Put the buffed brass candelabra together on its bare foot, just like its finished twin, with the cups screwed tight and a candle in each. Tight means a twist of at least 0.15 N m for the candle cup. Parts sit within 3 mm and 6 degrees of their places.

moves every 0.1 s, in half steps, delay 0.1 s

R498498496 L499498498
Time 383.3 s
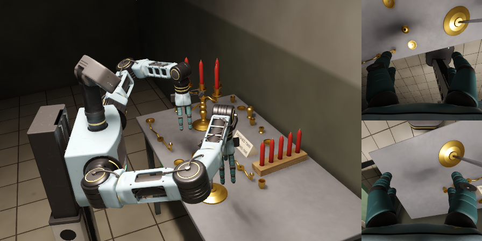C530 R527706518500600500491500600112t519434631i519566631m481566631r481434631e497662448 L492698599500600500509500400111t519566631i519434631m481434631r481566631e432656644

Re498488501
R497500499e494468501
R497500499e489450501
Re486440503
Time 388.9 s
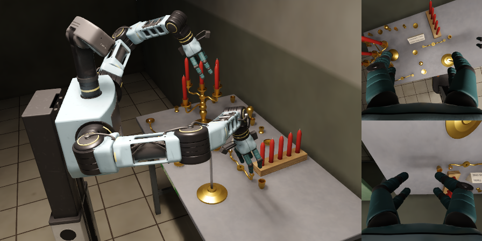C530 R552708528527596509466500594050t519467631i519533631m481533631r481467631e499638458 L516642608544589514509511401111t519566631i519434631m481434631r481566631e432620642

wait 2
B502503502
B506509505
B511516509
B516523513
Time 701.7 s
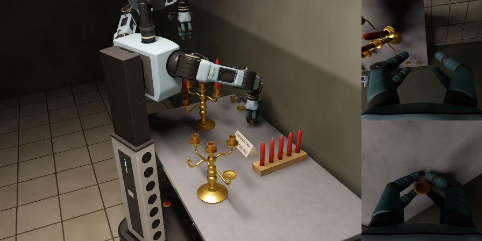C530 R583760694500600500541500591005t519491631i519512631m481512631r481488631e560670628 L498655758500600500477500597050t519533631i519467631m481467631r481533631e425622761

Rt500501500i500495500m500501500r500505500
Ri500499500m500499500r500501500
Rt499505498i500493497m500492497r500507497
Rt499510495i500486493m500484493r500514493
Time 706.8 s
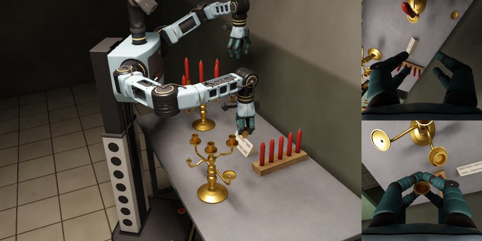C530 R547692554500600500497500600000t520496629i519508629m481507630r481493630e473640529 L561655669500600500569500572050t519533631i519467631m481467631r481533631e525622732

B498502473
B499501482
hold
hold
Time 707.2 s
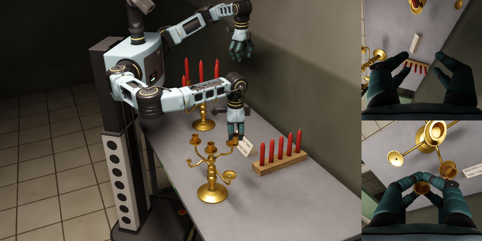C530 R540692548500600500504500600000t520496629i519508629m481507630r481493630e465640528 L562655661500600500574500567050t519533631i519467631m481467631r481533631e530622727

hold
hold
hold
hold
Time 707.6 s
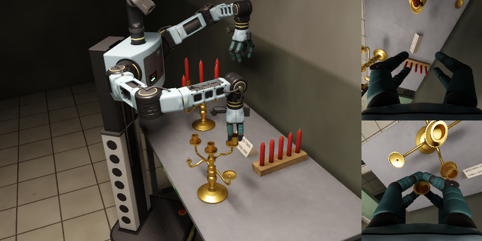C530 R540692548500600500504500600000t520496629i519508629m481507630r481493630e465640528 L562655662500600500574500567050t519533631i519467631m481467631r481533631e530622728

R491498484500486500500
R483498466500468500500
R473496435500442500500
R465498412500420500500
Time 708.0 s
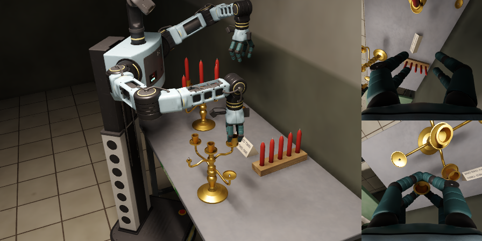C530 R539692544500600500491500600000t520496629i519508629m481507630r481493630e463640527 L562655662500600500574500567050t519533631i519467631m481467631r481533631e530622728

R459508401500410500500
R462520407500410500500
R471536431499420498500
R481544458497434499500
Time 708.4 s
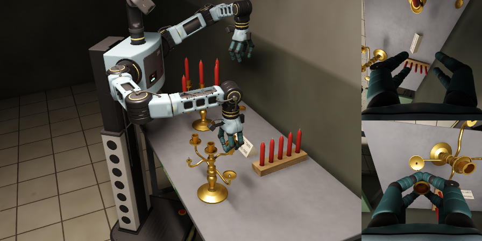C530 R533694530500600501447499585000t520496629i519508629m481507630r481493630e457642524 L562655661500600500574500567050t519533631i519467631m481467631r481533631e530622728

R489536481497456499500
hold
hold
hold
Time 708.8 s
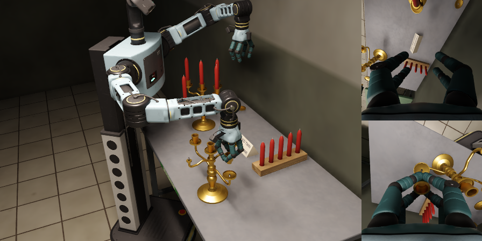C530 R532699527500600500432500574000t520496629i519508629m481507630r481493630e455644523 L562655661500600500574500567050t519533631i519467631m481467631r481533631e530622728

hold
R498498501
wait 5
R499498503
hold
hold
hold
R496510502502490499500e504496500
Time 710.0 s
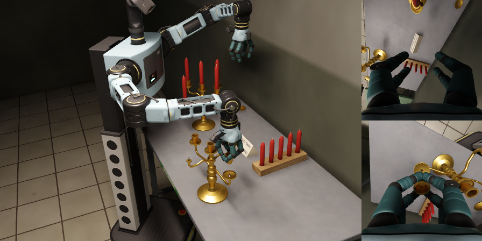C530 R532699527500600500432500573000t520496629i519508629m481507630r481493630e455644523 L562655661500600500574500567050t519533631i519467631m481467631r481533631e530622728

R496524502502480499500
R498540501502468499500
R499548503501464497500
R499552503501470497500
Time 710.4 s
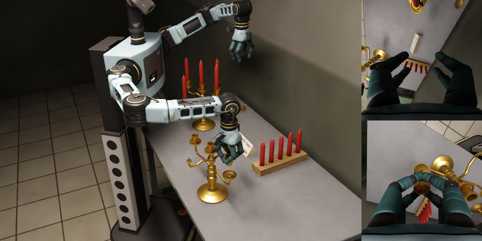C530 R532703527500600500425500566000t520496629i519508629m481507630r481493630e455644523 L562655661500600500574500567050t519533631i519467631m481467631r481533631e530622728

R499548503
R498532501
hold
hold
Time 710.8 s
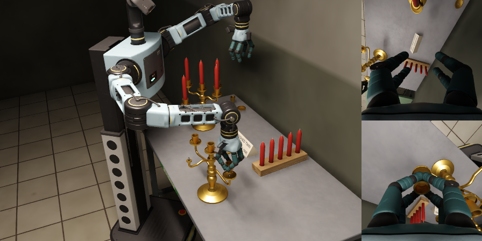C530 R533710527501600501418500558000t520496629i519508629m481507630r481493630e455647523 L562655661500600500574500567050t519533631i519467631m481467631r481533631e530622728

R496500502
hold
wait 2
R498502501
R498504501
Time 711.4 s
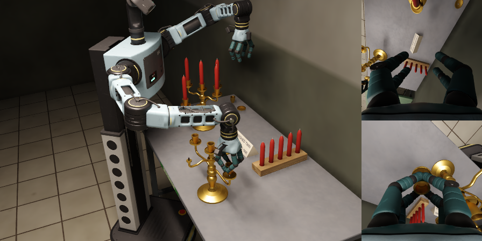C530 R532710527501600501418500558000t520496629i519508629m481507630r481493630e455647523 L562655661500600500574500567050t519533631i519467631m481467631r481533631e530622728

R496510502501500502500
R496512502
R496516502
R498516501498500501500
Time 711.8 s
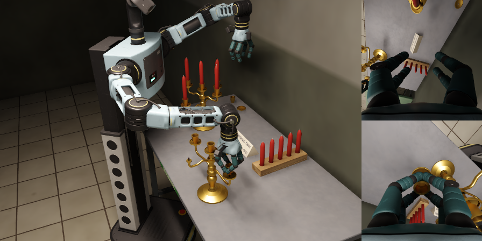C530 R532712527500600501418500558000t520496629i519508629m481507630r481493630e456647523 L562655661500600500574500567050t519533631i519467631m481467631r481533631e530622728

hold
hold
hold
R497500504498520501500
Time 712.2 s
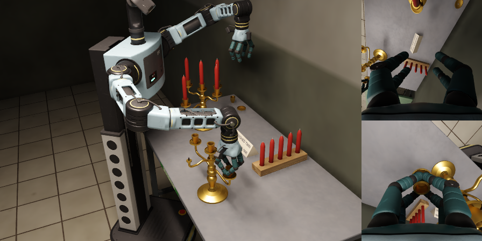C530 R532714527500600501418500558000t520496629i519507629m481507630r481493630e456648524 L562655661500600500574500567050t519533631i519467631m481467631r481533631e530622728

R497500504498542501500
R499500503500580500500
R499500503500610500500r500516492e508500502
R498500501500634500500
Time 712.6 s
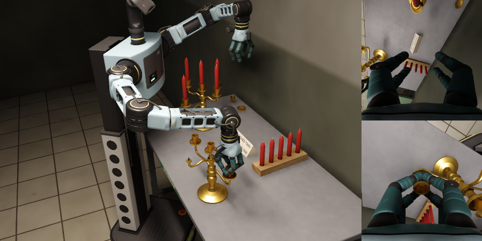C530 R533714527500600500441500580000t520496630i519507629m481507630r481493630e456648524 L562655661500600500574500567050t519533631i519467631m481467631r481533631e530622728

R498500501500644500500
R498500501500648500500
R498500501500648500500e505500502
R498500501501648502500
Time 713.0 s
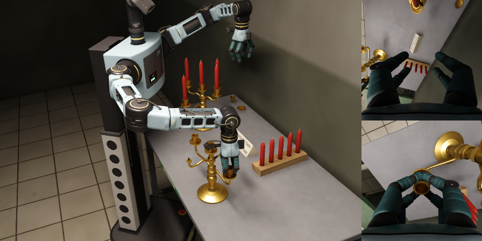C530 R533714527501600500513500599000t520496630i519507629m481507630r481493630e456648524 L562655662500600500574500567050t519533631i519467631m481467631r481533631e530622728

R498500501501650502500
R498500501501650502500
R498500501500650500500e505500502
R498500501500650500500
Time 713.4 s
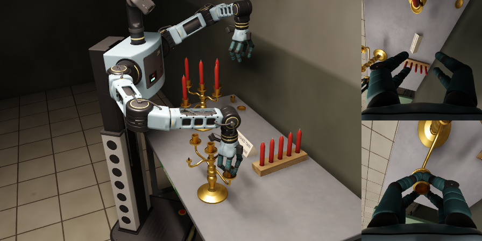C530 R533714527500600500579500561000t520496630i519507629m481507630r481493630e456648524 L562655662500600500574500567050t519533631i519467631m481467631r481533631e530622728

R498500501500648500500
R497500499500648500500
R497500499500648500500
R497500499502650499500e503502501
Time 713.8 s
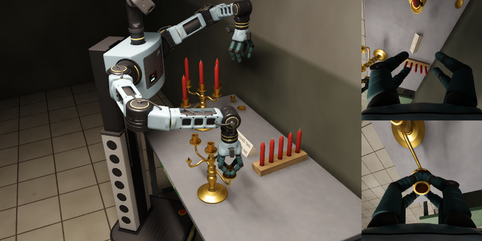C530 R533714527500600500599500487000t520496630i519507629m481507630r481493630e456649524 L562655662500600500574500567050t519533631i519467631m481467631r481533631e530622728

R497500499502650499500
R497500499502650499500
R497500499500650500500e503496501
R496500500500650500500
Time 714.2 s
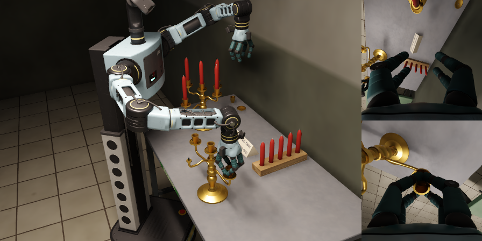C530 R533714527500600500561500421000t520496630i519507629m481507630r481493630e456649524 L562655662500600500574500567050t519533631i519467631m481467631r481533631e530621728

R496500502500650500500
R496500502500648500500
R496500502500648500500
R496500502500648500500
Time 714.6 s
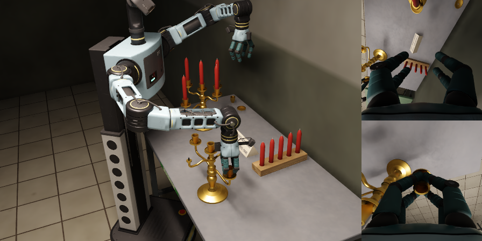C530 R532714527500600500487500401000t520496630i519507629m481507630r481493630e456649524 L562655662500600500574500567050t519533631i519467631m481467631r481533631e530622728

R496500502500650500500e505500502
R496500502500650500500
R496500502500642500500
R496500502500606500500
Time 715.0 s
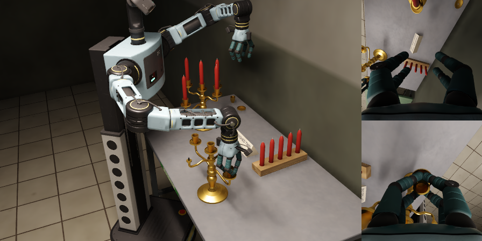C530 R532714527500600500421500439000t520496630i519507629m481507630r481493630e456649524 L562655662500600500574500567050t519533631i519467631m481467631r481533631e530622728

hold
hold
hold
hold
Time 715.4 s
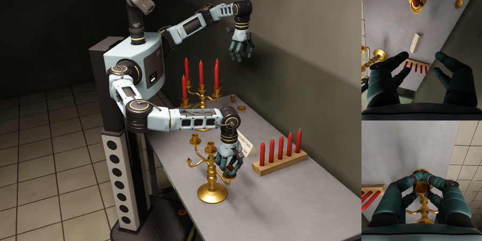C530 R532714527500600500407500463000t520496630i519507629m481507630r481493630e456649524 L562655662500600500574500567050t519533631i519467631m481467631r481533631e530622728

hold
R496500502500496500500i500485493
R496500502500490500500t499504497i500491495m500491495r500510495
R498500501500474500500t499494500i500502499m500503499r500498499
R498500501499452498500t499487501i500510501m500511501r500489501
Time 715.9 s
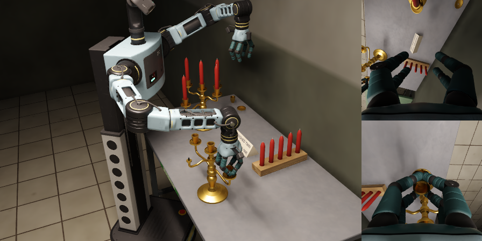C530 R532714527500600500408500461000t520495629i519508629m481507629r481493630e456649524 L562655661500600500574500567050t519533631i519467631m481467631r481533631e530622728

R498498501499418498500t499486502i500512502m500512502r500489501
R498498501499386498500t499488502i500511503m500511502r500489502e503494501
R498498501500364500500t499495501i500505501m500505501r500495501
R498498501500354500500t499500500i500501500m500501500r500499500
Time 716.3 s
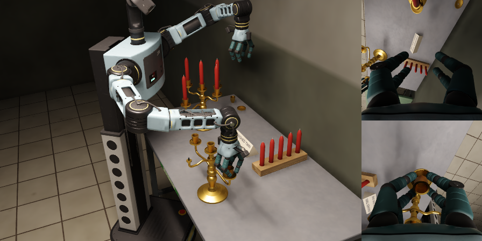C530 R532714527500600500433500426022t519480631i519519631m481519631r481481631e456649524 L562655662500600500574500567050t519533631i519467631m481467631r481533631e530622728

R499498503500350500500
R499498503499350498500t500501500
R498498501499348498500e503498501
R498498501499348498500
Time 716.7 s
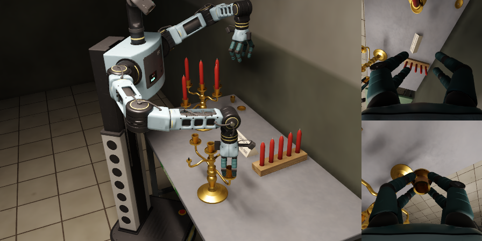C530 R532714527500600500505500400022t518481631i519519631m481519631r481481631e456649524 L562655661500600500574500567050t519533631i519467631m481467631r481533631e530622728

R498498501500348500500
R498498501500348500500
R498500501500350500500e505496502
R498500501500350500500
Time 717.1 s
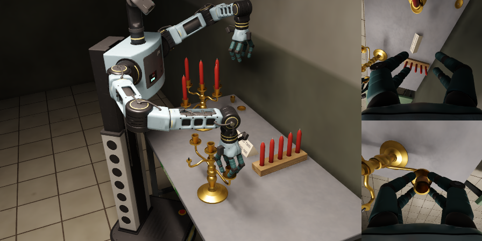C530 R532714527500600500575500434022t518481631i519519631m481519631r481481631e456649524 L562655662500600500574500567050t519533631i519467631m481467631r481533631e530621728

R498498501500350500500
R498498501500348500500
R498498501500348500500
R498500501500348500500e508496502
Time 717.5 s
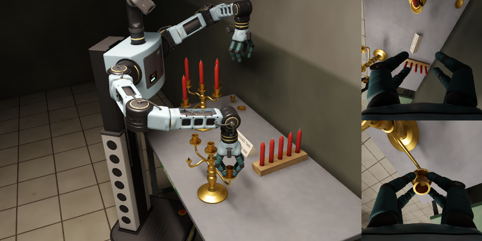C530 R533714527500600500600500507022t518481631i519519631m481519631r481481631e456649524 L562655662500600500574500567050t519533631i519467631m481467631r481533631e530622728

R496500502500348500500
R498498501499348498500
R496498502499348498500
R498498501499348498500
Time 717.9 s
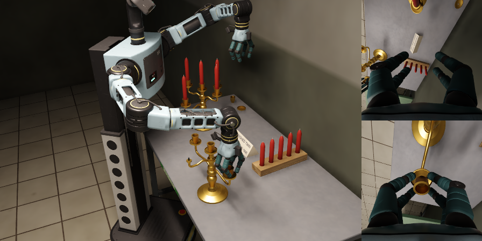C530 R533714527500600500564500577022t518481631i519519631m481519631r481481631e456648524 L562655661500600500574500567050t519533631i519467631m481467631r481533631e530622728

R498498501500348500500e508498502
R498498501500348500500
R498498501500348500500
R498498501499348498500
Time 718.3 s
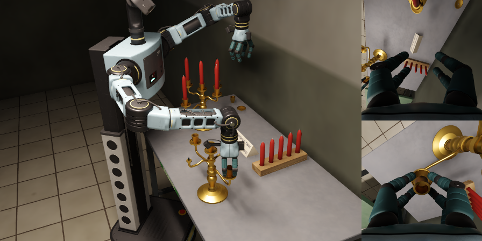C530 R533714527500600501489499599022t518481631i519519631m481519631r481481631e456648524 L562655661500600500574500567050t519533631i519467631m481467631r481533631e530622728

R496498502499348498500e503496501
R496500502499350498500
R498500501499350498500
R498500501499356498500
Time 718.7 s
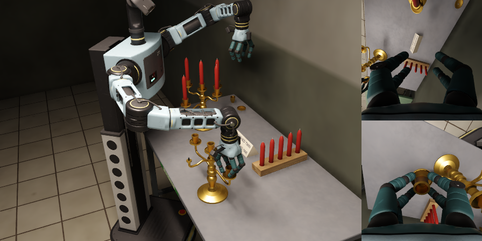C530 R532714527500600500421500562022t518481631i519519631m481519631r481481631e456648524 L562655661500600500574500567050t519533631i519467631m481467631r481533631e530622728

R498498501499392498500
hold
hold
hold
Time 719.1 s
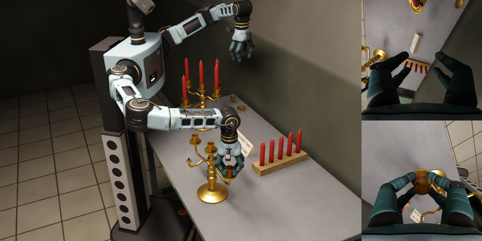C530 R532714527500600500401500511022t518481631i519519631m481519631r481481631e456648524 L562655661500600500574500567050t519533631i519467631m481467631r481533631e530622728

hold
hold
Rt500506500i500496500m500495500r500505500
R499498503500504500500
R499498503500508500500t500506500i500496500m500495500r500505500
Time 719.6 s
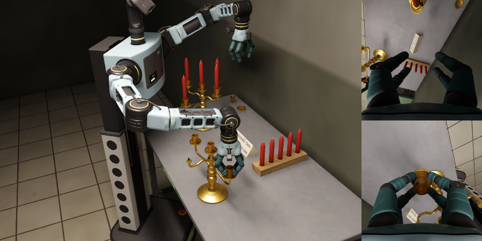C530 R532714527500600500400500509017t518484631i519517631m481517631r481484631e456648524 L562655661500600500574500567050t519533631i519467631m481467631r481533631e530622728

R498498501500512500500t500506500i500496500m500495500r500505500
R498500501500516500500t500506500i500496500m500495500r500505500
R498500501500526500500t500501500i500496500m500495500r500505500
R496500502500560500500i500496500m500498500r500505500e505498502
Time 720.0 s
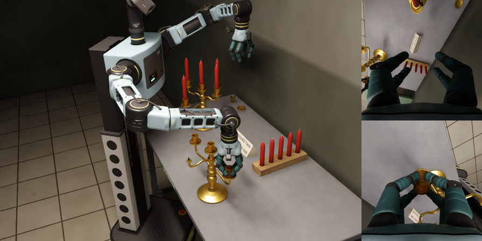C530 R533714527500600500401500516006t518490632i519513631m481511631r481489631e456648524 L562655661500600500574500567050t519533631i519467631m481467631r481533631e530622728

R496498502500600500500i500495500m500501500r500505500
R496498502500630500500i500495500r500506500
R498500501501646502500i500495500e508498502
R498500501501650502500t500503499i500498499m500497499r500503499
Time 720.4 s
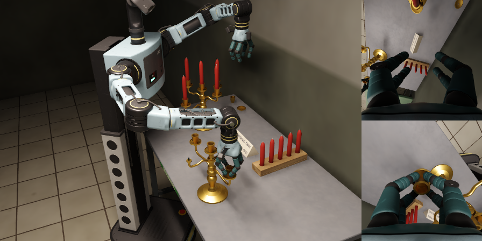C530 R533714527501600500421501561005t518488632i519510632m481512632r481492632e456648524 L562655661500600500574500567050t519533631i519467631m481467631r481533631e530622728

R498500501501654502500t500508497i500491496m500490496r500510495
R498500501501654502500t500512495i500484492m500483493r500517491
R496498502500654500500t500514493i500480489m500480490r500521488
R496498502500654500500e505500502
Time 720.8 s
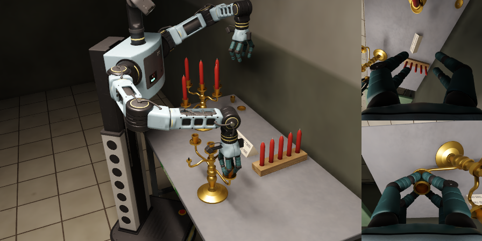C530 R533714527500600500489500599000t519493630i519508631m481507630r481494631e456648524 L562655661500600500574500567050t519533631i519467631m481467631r481533631e530622728

R496498502500654500500t500510495
R496496502500654500500
R496496502500654500500t499509496m500486493
R496496502500654500500r500517491e505498502
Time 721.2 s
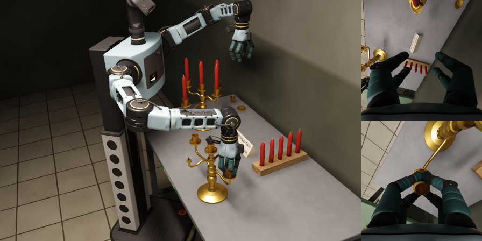C530 R533714527500600500564500577000t520495629i519507630m481505629r481497630e456649524 L562655661500600500574500567050t519533631i519467631m481467631r481533631e530622728

R496496502500654500500
R496496502500654500500
R496496502500654500500
R496496502500654500500
